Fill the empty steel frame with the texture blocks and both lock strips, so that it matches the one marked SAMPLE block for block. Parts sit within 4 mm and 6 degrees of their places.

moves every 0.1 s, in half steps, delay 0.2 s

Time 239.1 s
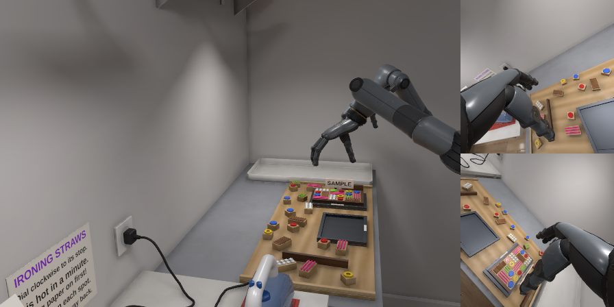C515 R625592681500600500400500503096t517487622i529606624m506607625r482607621e710608699 L579598584501600500600499497096t517513622i529394623m506393625r482393621e638573504

hold
B501500495
B503500482
R501500502 B505500463
L501500506 B507500447
R503502505 B508499437
B509499434
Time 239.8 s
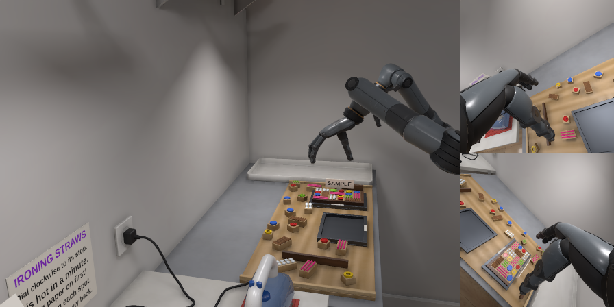C515 R632592688500600501401500510096t517487622i529606623m506607625r482607621e715608700 L578598595501600500599499490096t517513622i529394623m506393625r482393621e633573509

R503500501 B509499436
B508499443
B506500455
B504500471
R499498496 B503500488
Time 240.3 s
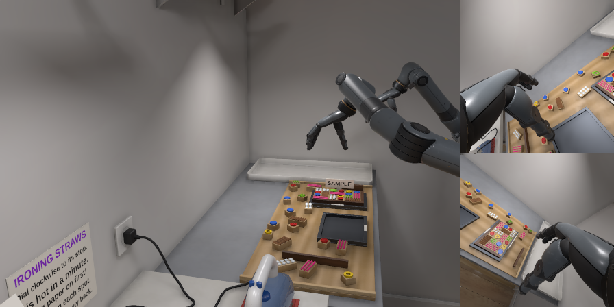C515 R658592709500600500406500533096t517487622i529606623m506607625r482607621e741609700 L584598630501600499594499467096t517513622i529394623m506393625r482393621e617573534

R496498496 L497500494 B510500500
B524500506
B539500508
B549500509
B553500509
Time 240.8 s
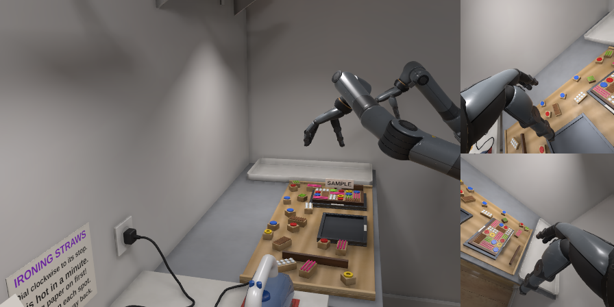C515 R656591712500600501407499536096t517487622i529606623m506607625r482607621e742608701 L580597636500600500593500464096t517513622i529394623m506393625r482393621e610573541

B550500509
B540500507
B526500505
B511500501
R510496496
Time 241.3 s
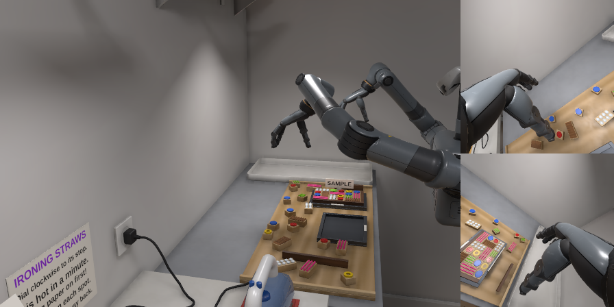C515 R626592720501600500406501533096t517487622i529606623m506607625r482607621e714608711 L552599642501600499594499467096t517513622i529394623m506393625r482393621e587573547

hold
hold
hold
hold
hold
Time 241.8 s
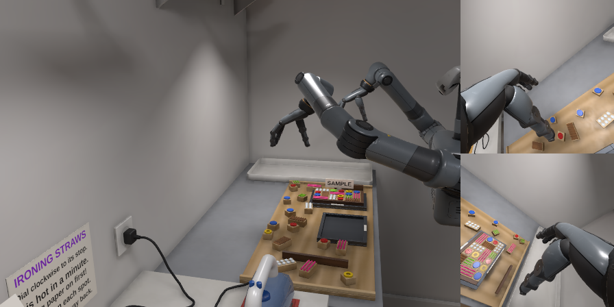C515 R626592720500600500406500533096t517487622i529606623m506607625r482607621e711608712 L552598642500600499594500467096t517513622i529394623m506393625r482393621e584573548

hold
hold
Lr500502501
Lr502525501
Lr505554485
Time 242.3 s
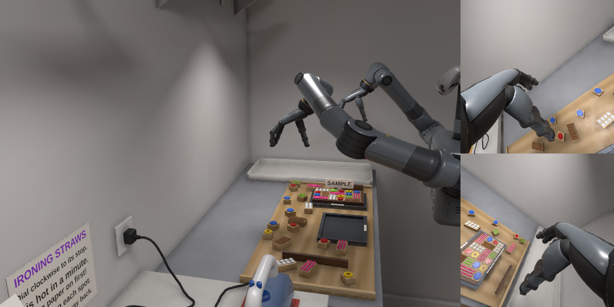C515 R626592720500600500406500533096t517487622i529606623m506607625r482607621e712608712 L552598642500600499594499467096t517513622i529394623m506393625r482393621e584573548

Lr505560459
Lr503541447
hold
hold
Lr500500494
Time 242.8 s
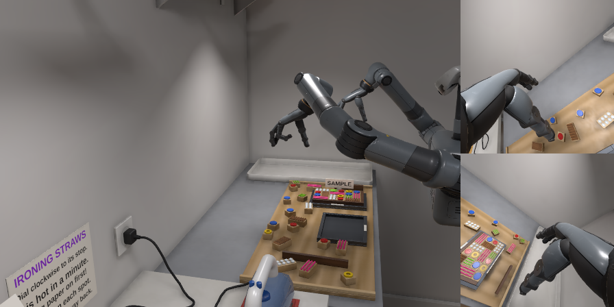C515 R626592720500600500406500533096t517487622i529606623m506607625r482607621e712608712 L552598642500600499594499467096t517513622i529394623m506393625r487459577e584573548

hold
R500494500e500494500 L500494500e500494500
R500484500e500484500 L500484500e500484500
R501472499e500472500 L501472499e500472500
R501462499e500464500 L501462499e500464500
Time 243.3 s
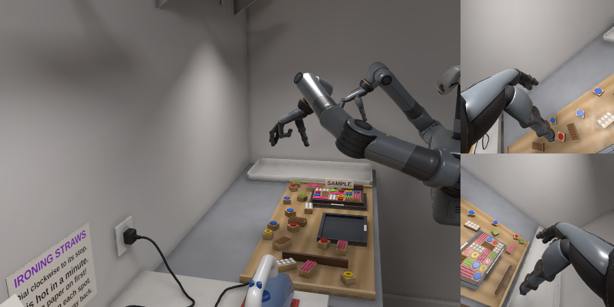C515 R626592720500600500406500533096t517487622i529606623m506607625r482607621e712608712 L552597642500600499594499467096t517513622i529394623m506393625r487460567e584572548

R501454499e499456501 L501454499e501458501
R500452500e499454501 L500452500e501458501
R500454500e499454501 L500454500e501458501
R500458500e500458500 L500458500e500458500
R500458500e500460500 L500460500e500458500
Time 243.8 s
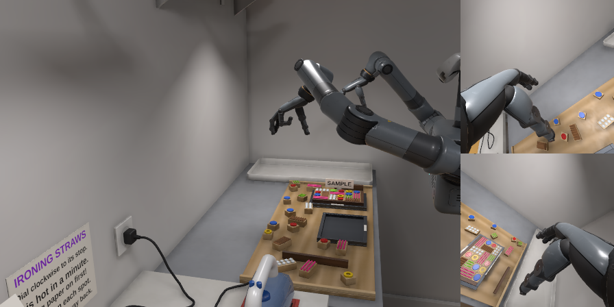C515 R626580720500600500406500533096t517487622i529606623m506607625r482607621e711597712 L552585642500600499594499467096t517513622i529394623m506393625r487460567e585563548

R500458500e500458500 L500458500e500460500
R500460500e500460500 L499460499e500462500
R500464500e500464500 L499464499e499462499
R500462500e500462500 L500462500e499460499
R500454500e500456500 L500454500e500456500
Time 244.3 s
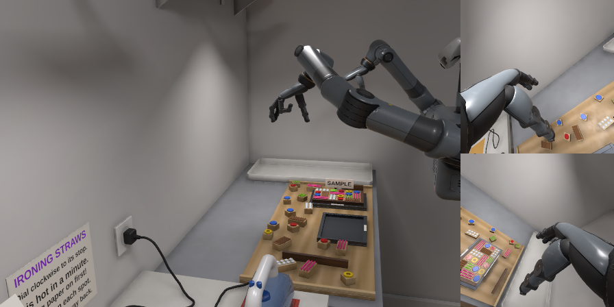C515 R626568720500600500406500533096t517487622i529606623m506607625r482607621e711586712 L552574642500600499594499467096t517513622i529394623m506393625r487460567e585551548

R501454499e500454500 L501454499e500454500
R501456499e500456500 L501456499e500456500
R500460500e500460500 L500460500e500458500
R500458500e500458500 L500458500e500458500
R499458499e500458500 L500458500e500458500
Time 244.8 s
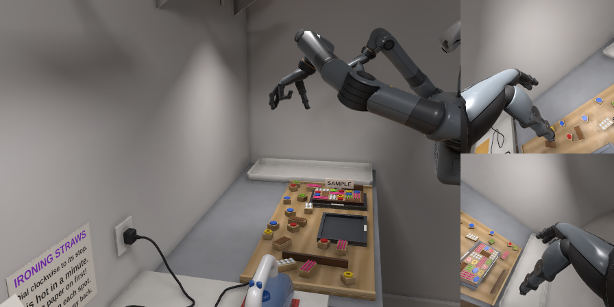C515 R626557720500600500406500533096t517487622i529606623m506607625r482607621e711574712 L552562642500600499594499467096t517513622i529394623m506393625r487460567e585540548

R500458500e500458500 L500458500e500458500
R500458500e500458500 L501458499e500458500
R501458499e500460500 L501458499e500458500
R501466499e501464499 L500466500e499462499
R500476500e504474499 L500476500e497468497
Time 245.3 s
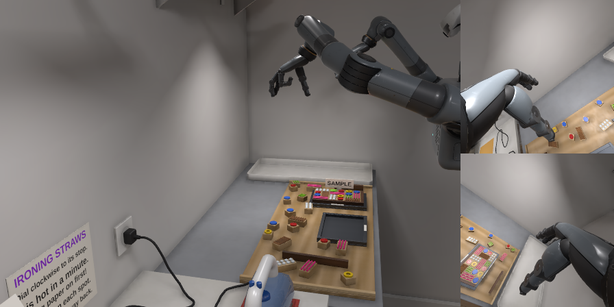C515 R626545720500600500406500533096t517487622i529606623m506607625r482607621e711563712 L552551642500600499594499467096t517513622i529394623m506393625r487460567e585528548

R500488500 L500488500
hold
hold
hold
hold
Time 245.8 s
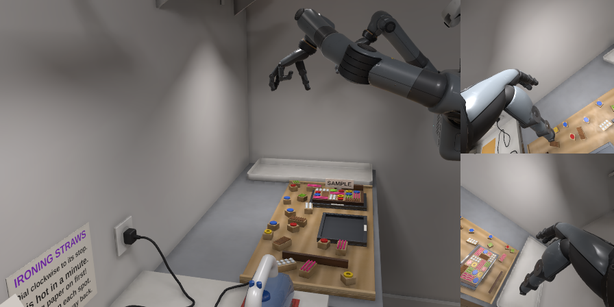C515 R626541720500600500406500533096t517487622i529606623m506607625r482607621e712557711 L552547642500600499594499467096t517513622i529394623m506393625r487460567e584522548

hold
E509504
E532514
E562527
E582535
E582535
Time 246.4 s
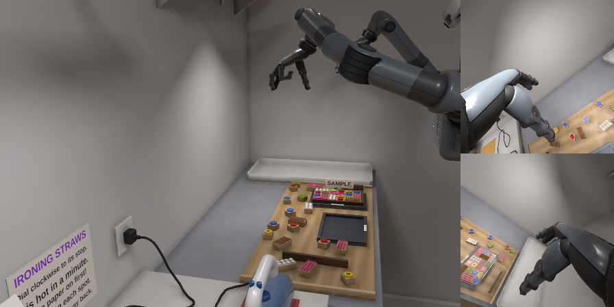C515 R626541720500600500406500533096t517487622i529606623m506607625r482607621e712557712 L552547642500600499594499467096t517513622i529394623m506393625r487460567e584522548

E558525
hold
hold
hold
hold
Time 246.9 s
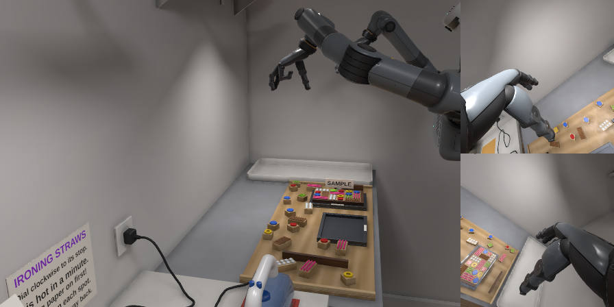C515 R626541720500600500406500533096t517487622i529606623m506607625r482607621e712557712 L552547642500600499594499467096t517513622i529394623m506393625r487460567e584522548

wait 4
Rr501485501
Rr504457493
Rr505438466
Rr503450449
Rr501475457
Rr500495478
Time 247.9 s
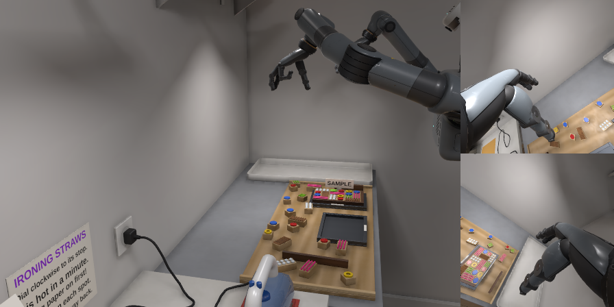C515 R626541720500600500406500533096t517487622i529606623m506607625r486564613e712557712 L552547642500600499594499467096t517513622i529394623m506393625r487460567e584522548

Rr500499493
Rr500501495
L501502502
L504508505503498497500
L509520514507496491500
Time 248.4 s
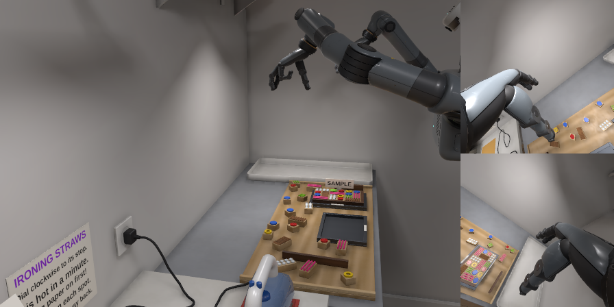C515 R626541720500600500406500533096t517487622i529606623m506607625r487540569e712557712 L552547642500600499594499467096t517513622i529394623m506393625r487460567e584522548

L514530523512496485500e496514506
L519542531515494478500e494518508
L525552540520490472500e493524511
L533560546524484466500e492532513
L539564552526480459500e493538515
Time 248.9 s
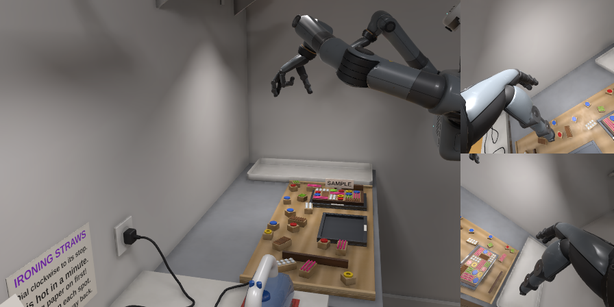C515 R626541720500600500406500533096t517487622i529606623m506607625r487541567e712557712 L556553647511599508595491470096t517513622i529394623m506393625r487460567e583525549

L545568556528476452500e493544515
L553572560529470445500e493550515
L556572563531464436500e494554513
L556570563528456429500e496560518
L557568565525450421500e499566515
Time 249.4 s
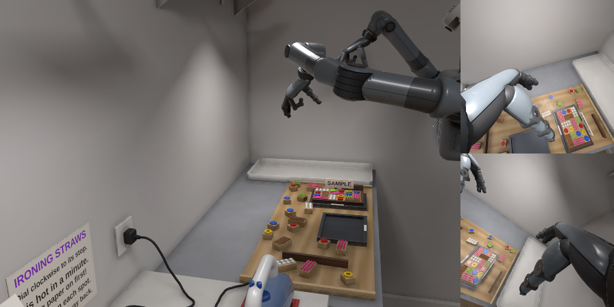C515 R626541720500600500406500533096t517487622i529606623m506607625r487541567e712557712 L568570663545582536590459484096t517513622i529394623m506393625r487460567e582535553

L557566565521444414500e503574516
L550562563516436407500e507580519
L543560561512430401500e511578513
L536558560509428393500e515578514
L524554557503424387500e521574516
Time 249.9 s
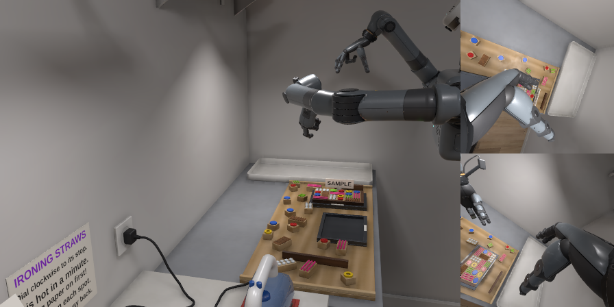C515 R626541720500600500406500533096t517487622i529606623m506607625r487541567e712557712 L584586682558528577539408504096t517513622i529394623m506393625r487460567e582554559

L515554554499422382500e525572517
L509554550495420377500e529570515
R500500500 L500556542491420372500e531564515
L496558537490418370500e532558518
L494558532488418369500
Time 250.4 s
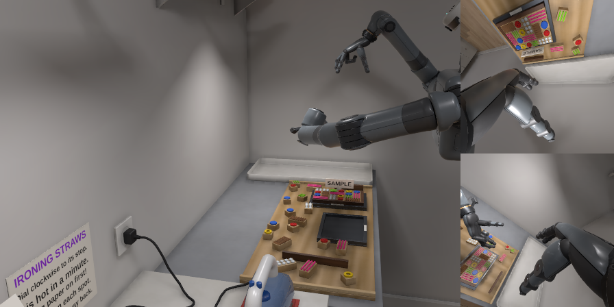C515 R626541720500600500406500533096t517487622i529606623m506607625r487541567e712557712 L588600699497495600435424494096t517513622i529394623m506393625r487460567e588573564

L495558523488418369500
L498560513488418371500
L501560504489416377500
L497558491487418390500
L488552477487422409500e518518509
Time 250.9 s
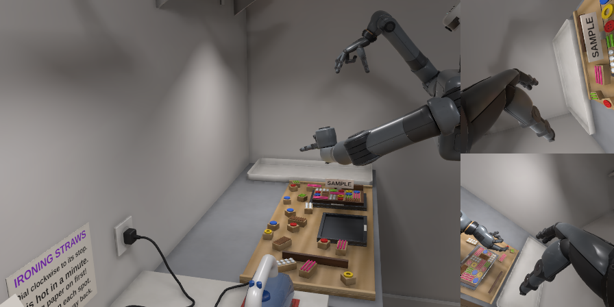C515 R626541720500600500406500533096t517487622i529606623m506607625r487541567e712557712 L585618706450549571428522434096t517513622i529394623m506393625r487460567e597586569

L477540466488424430500e512512504
L468530456488426447500e508510499
L465522449489428457500e506510498
L466518444491432463500e503508497
L471514442491434467500e506508498
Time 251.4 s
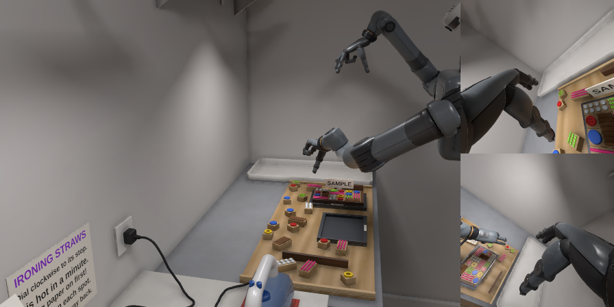C515 R626541720500600500406500533096t517487622i529606623m506607625r487541567e712557712 L581633698470590531519537409096t517513622i529394623m506393625r487460567e601591571

L475512441493438473500e504506499
L482510443494442477500e503506497
L485508444493446481500e502504499
L490504446492450484500e503504501
L492502452493454487500e503504501
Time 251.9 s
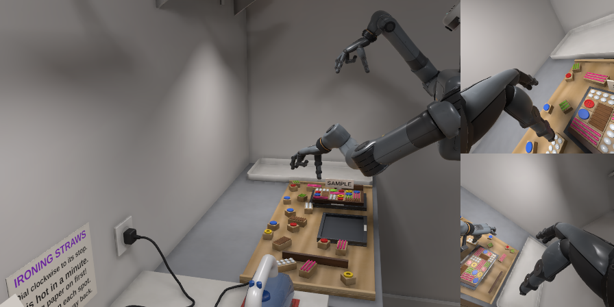C515 R626541720500600500406500533096t517487622i529606623m506607625r487541567e712557712 L575638682487599511576517437096t517513622i529394623m506393625r487460567e603593570

L496500457494460489500e503502501
L497500461495466491500e502502499
L497500467495472493500e502502499
L497498473494478496500
L499498479495484498500
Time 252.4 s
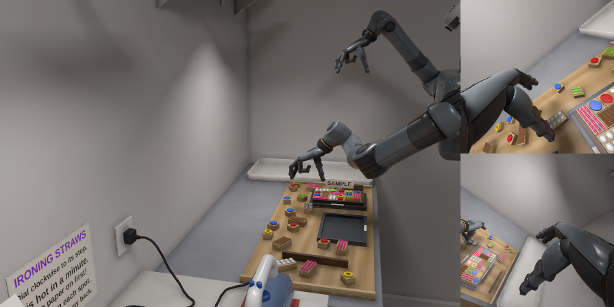C515 R626541720500600500406500533096t517487622i529606623m506607625r487541567e712557712 L573639669498600503596503472096t517513622i529394623m506393625r487460567e603595569

L500498487497490499500
L500498494
hold
hold
hold
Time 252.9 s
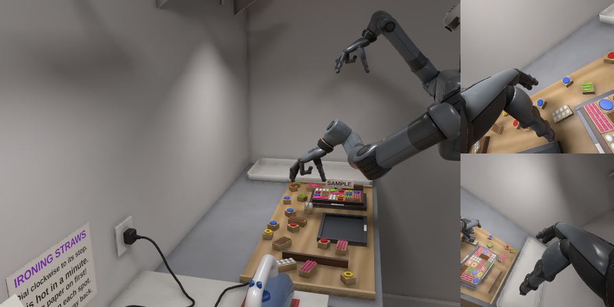C515 R626541720500600500406500533096t517487622i529606623m506607625r487541567e712557712 L573639664500600500599500485096t517513622i529394623m506393625r487460567e604596569

R492514496500496500500t500505501i500496501m500495500 L496502482500504500500t500495501i500504501m500505500
R484532491500490500500t500510502i499490501m500489500 L489506463500508500500t500490502i499510501m500511500e482508455
R473554484500484500500t500513502i499489501m500488500 L481510441500516500500t500487502i499511501m500512500e475510428
R466570480500480500500t500512501i499488500m500488500 L477512421500522500500t500488501i499512500m500512500e475514405
R458586477500474500500i499489500m500488500 L472514402499526498500i499512500m500512500e478512385
R453598476500470500500i499488500m500488500 L468516392499528498500i499512500m500512500e485504372
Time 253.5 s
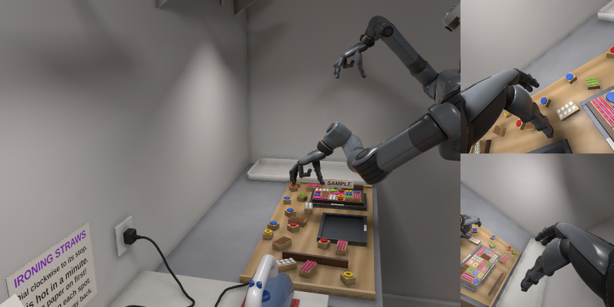C515 R624546719500600500404500528090t517493623i528599625m506600625r487541567e712560711 L572640659500600500598500480090t517507623i528401625m506400625r487460567e601597560

R451602475500470500500i499488500m500488500 L469518388500530500500i499512500m500512500e491494367
R451602475501470502500t500502498i499490500m500490500 L469518388500530500500t500498498i499506500m500510500e499484371
R453602474501470502500t500508499i500495500m500495500 L468516386499530498500t500492499i500505500m500505500e507472375
R453602476500470500500t500510500i500497500m500496500 L468516386499530498500t500490500i500503500m500504500e513462381
R452602477498470501500t500511500 L469518388499530498500t500489500e517452390
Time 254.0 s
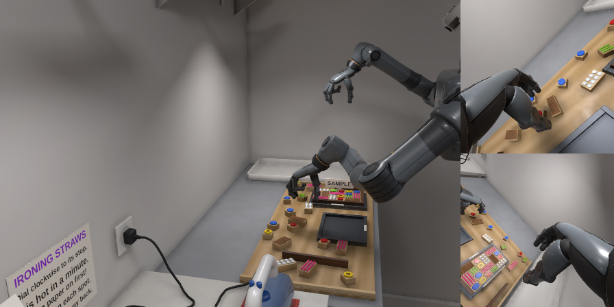C515 R610574712501600500400501500059t517503624i526579625m506580625r487541567e712569710 L563644628500600500588501453060t517497624i527420625m506420625r487460567e597597526

R450604477499470503500t500502500i500497500m500497500 L467518389499528498500t500498500i500503500m500503500e520444400
R449604476501470502500t500501500i500499500m500499500 L467518387499528498500t500499500i500501500m500501500e521436410
R451602475501470502500 L469516388499530498500e521430421
R452602477501470502500t500505500i500499500m500499500 L469510388500530500500t500495500i500502500m500501500e517422435
R452604477500470500500t500502500i500501500m500501500 L468506386500530500500t500498500i500499500m500499500
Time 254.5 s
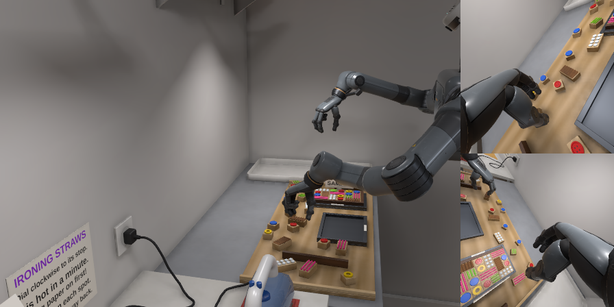C515 R598599706501600500403501474045t517514624i526576625m506576625r487541567e705575709 L555649600500600500574500432046t517486624i526424625m506424625r487460567e602583496

R450602477500470500500t500503500i500500499m500500499 L467504387499532498500t500498500i500501500m500500499
R450602477501470502500i500501500m500501500 L468506390499530498500t500499500i500499500m500499500
R450602477501470502500 L470510402499526498500
R452600477501470502500 L477514417497522499500
R457590479501474502500 L486516441497516499500
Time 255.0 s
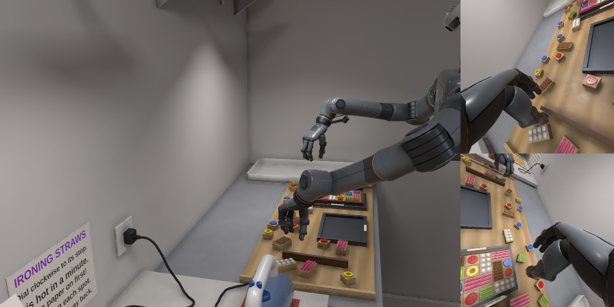C515 R584630698501600500417501445042t517516624i526575624m506576624r487541567e690587706 L546651567500600500549500413043t517484624i526424625m506424624r487460567e606561483

R464574481501478502500 L491516461499512498500
R474554486500484500500 L495514479
R481536490500488500500 L499510492
R490522495
R496514499501498502500
